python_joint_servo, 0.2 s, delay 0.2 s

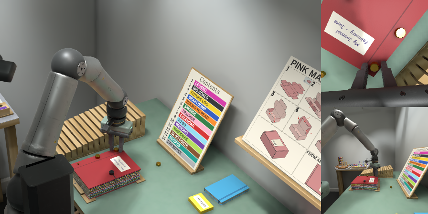R joints 57 33 -5 107 4 41 -13, 285 -437 71, 0 0 -100, 77 64 0, 26. Torso joints 493. Camera -1069 356 1282, 68 -49 -54, -56 -83 6
arm.servo_j([0.993, 0.574, -0.084, 1.860, 0.064, 0.711, -0.231])
arm.gripper.move(0.026)
torso.move(0.493)

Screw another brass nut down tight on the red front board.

arm.servo_j([1.169, 0.577, 0.139, 1.859, -0.116, 0.714, -0.987])
